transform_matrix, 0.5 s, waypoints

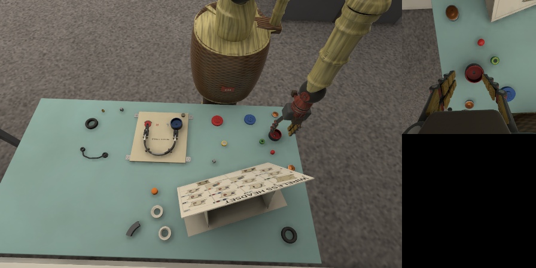R 379 256 56, 0 -1 -100, 0 -100 1, 71. Base. Camera 851 -122 887, -47 1 -88, -3 100 2
matrix: 1.000 -0.001 -0.003 0.379 -0.001 -1.000 -0.011 0.256 -0.003 0.011 -1.000 0.056; gripper: 0.071
base: 0.000 0.000 0.000

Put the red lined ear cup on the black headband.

matrix: 1.000 -0.002 -0.001 0.383 -0.002 -1.000 -0.003 0.242 -0.001 0.003 -1.000 0.045
